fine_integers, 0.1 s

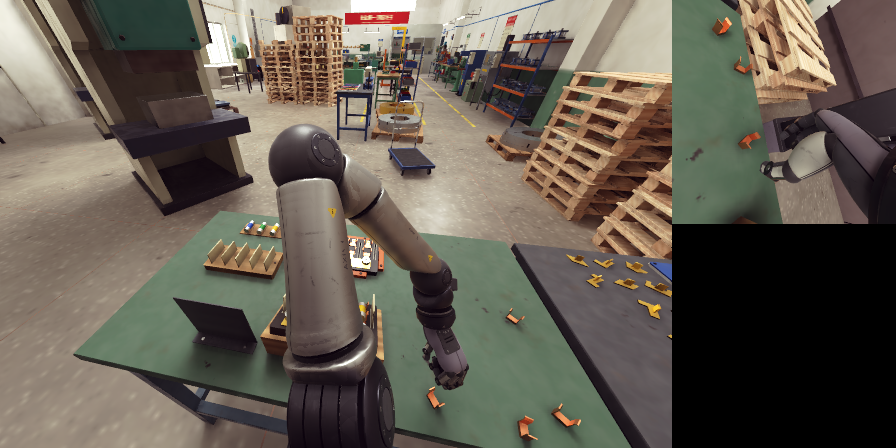R -101 -290 958, 11 7 -99, -55 84 -1, 26, tips 13 13 104, 12 65 106, 6 36 62, -8 34 55. Base. Head -80 38. Camera 64 -87 1456, 14 -78 -62, -98 -17 0
-10081,-28971,95837,-8641,28869,455,2557,1278,1280,10445,1221,6543,10552,566,3649,6235,-820,3401,5531,0,0,0,-13959,6622

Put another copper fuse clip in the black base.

-11735,-26183,93782,-7524,28777,591,2570,1297,1294,10446,1227,6621,10552,567,3650,6246,-822,3408,5457,10,6,4,-13957,6622
